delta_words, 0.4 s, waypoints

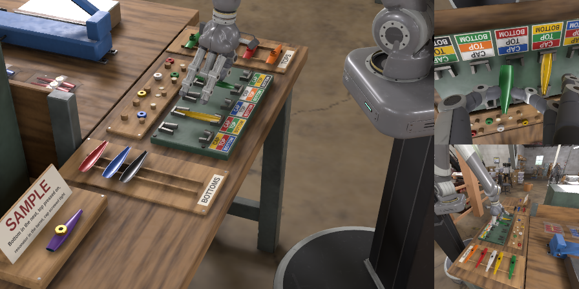R 5 927 1507, -10 99 -9, -50 -13 -86, 16, tips 0 -22 158, 30 113 166, 0 17 160, -30 116 164. Base. Camera 976, 0 60 80, 100 -1 0

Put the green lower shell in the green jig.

R right 16 down 8 away 44 tipaway 1 ccw 10 close 15t500502499i500501499m500497499r500500500 B500500501
